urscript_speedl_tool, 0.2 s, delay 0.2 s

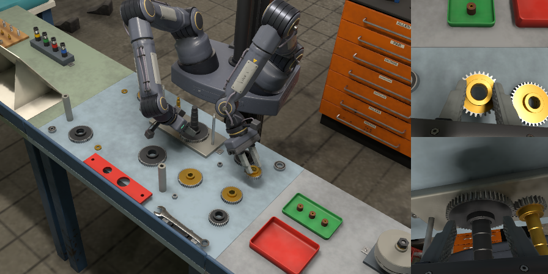R -31 1181 1325, 46 78 42, -68 0 73, 60. L 194 1170 1131, 42 79 -44, -72 0 -69, 33. Base. Camera 1246, 2 68 74, 100 -3 0

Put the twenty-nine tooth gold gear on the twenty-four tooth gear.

speedl(in_tool([0.113, -0.003, -0.071, 0.43, -0.01, 0.55]), a=5) # right
rq_move(117) # right
speedl(in_tool([-0.052, 0.085, -0.208, -0.43, -0.01, 0.55]), a=5) # left
rq_move(255) # left
set_base([0.000, 0.000, 0.00])
